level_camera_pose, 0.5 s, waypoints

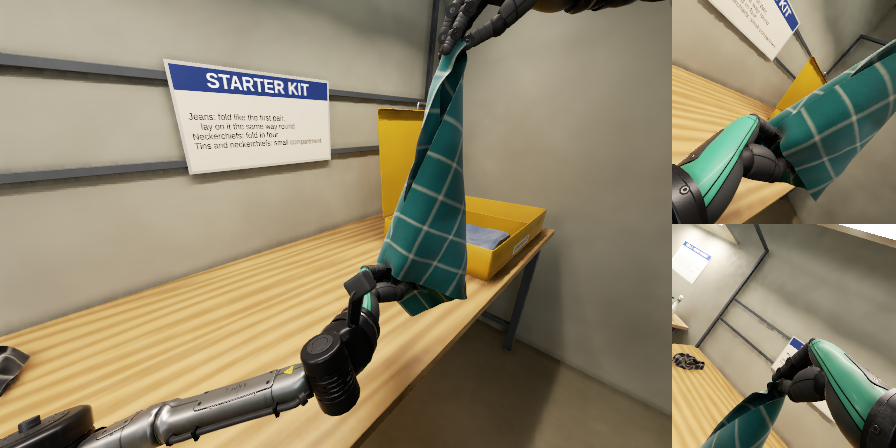R 156 -103 387, -67 71 23, -66 -71 25, 0, tips 14 44 124, 24 48 125, 4 50 127, -13 47 122, -28 49 110. L 122 247 374, 89 14 42, 41 13 -90, 0, tips 16 -44 122, 21 -57 125, 4 -57 124, -13 -53 122, -28 -54 109. Base. Head 10 12. Camera 1316, -1 35 94, 100 3 0
R539474347433571523434429525000t500500500i500500500m500500500r500500500l500500500 L531562343589514542541513410000t500500500i500500500m500500500r500500500l500500500 B500500500 E500500

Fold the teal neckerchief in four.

Rt504521491i495489495m501491495 L529562344590514542541513410001t501492496i499509497m500502499r500499500l500499500 B500500499
